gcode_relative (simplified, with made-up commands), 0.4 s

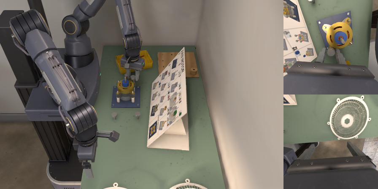R 231 -542 256, 0 0 -100, 0 -100 0, 110. L 353 18 115, 0 0 -100, -94 34 0, 33. Base. Camera 402 -1026 1086, 0 69 -73, 100 0 0

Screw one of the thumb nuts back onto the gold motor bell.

T1 G91 G1 X0.0 Y-0.4 Z-0.2
T2 G91 G1 X0.9 Y-0.3 Z-0.2 A0.0 B0.0 C51.3 S33.4
